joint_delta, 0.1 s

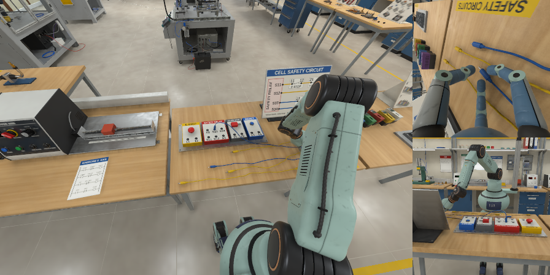R joints 29 49 98 -79 43 -37, 385 -440 39, -16 -73 -67, 14 65 -74, 26, tips 0 -21 147, 18 10 146, -18 10 147. Torso joints 275. Base. Camera 45 200 715, 58 -8 -81, -14 -99 0

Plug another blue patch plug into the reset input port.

R501507492500499499501t500500500i501500500m499500500 B500500500
